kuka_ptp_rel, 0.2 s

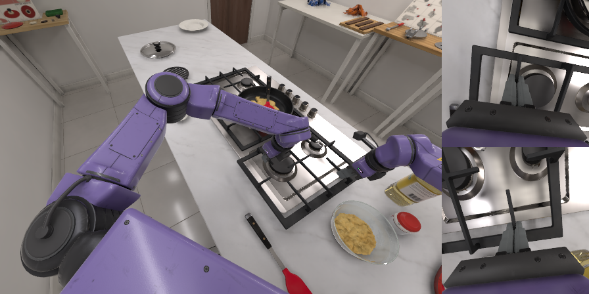R joints 103 53 63 94 82 72 -38, 565 -250 990, 12 19 -97, 81 -58 -1, 6. L joints 100 11 69 86 63 95 99, 515 19 990, 12 18 -98, 81 -58 -1, 6. Torso joints 840. Base. Head 25 54. Camera 121 29 1546, 53 25 -81, 42 -91 0

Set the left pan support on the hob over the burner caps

R: PTP_REL {A1 -1.55, A2 -2.79, A3 0.54, A4 -6.40, A5 2.18, A6 0.21, A7 -4.06}
R: GRIP(0.0)
L: PTP_REL {A1 -1.35, A2 -3.33, A3 -0.09, A4 -7.29, A5 0.78, A6 -0.22, A7 -3.67}
L: GRIP(0.0)
